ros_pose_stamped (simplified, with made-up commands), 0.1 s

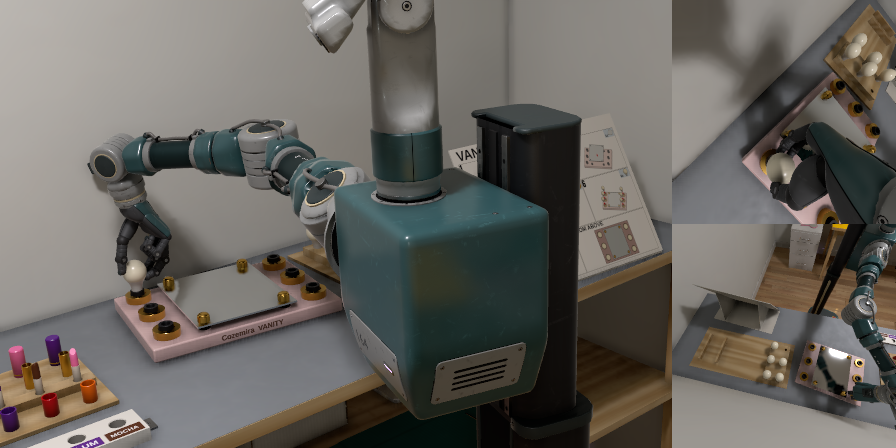R 282 -757 89, 41 15 -90, -85 -31 -43, 34, tips 13 21 124, 25 70 126, 6 71 125, -10 43 55, -22 42 51. Base. Camera 414 821 677, -30 -90 -32, -94 34 -7
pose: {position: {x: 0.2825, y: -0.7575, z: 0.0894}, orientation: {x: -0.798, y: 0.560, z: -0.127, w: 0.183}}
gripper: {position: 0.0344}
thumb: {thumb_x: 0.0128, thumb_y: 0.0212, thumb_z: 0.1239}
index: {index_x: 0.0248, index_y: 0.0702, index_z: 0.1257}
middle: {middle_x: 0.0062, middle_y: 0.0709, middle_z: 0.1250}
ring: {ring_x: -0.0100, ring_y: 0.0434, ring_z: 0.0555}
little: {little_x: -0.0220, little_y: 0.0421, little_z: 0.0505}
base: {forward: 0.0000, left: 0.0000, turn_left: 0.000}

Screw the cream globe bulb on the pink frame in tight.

pose: {position: {x: 0.2833, y: -0.7580, z: 0.0899}, orientation: {x: -0.800, y: 0.557, z: -0.126, w: 0.184}}
gripper: {position: 0.0350}
thumb: {thumb_x: 0.0127, thumb_y: 0.0201, thumb_z: 0.1239}
index: {index_x: 0.0249, index_y: 0.0713, index_z: 0.1257}
middle: {middle_x: 0.0062, middle_y: 0.0719, middle_z: 0.1250}
ring: {ring_x: -0.0101, ring_y: 0.0437, ring_z: 0.0554}
little: {little_x: -0.0213, little_y: 0.0412, little_z: 0.0510}
base: {forward: -0.0001, left: -0.0001, turn_left: 0.000}
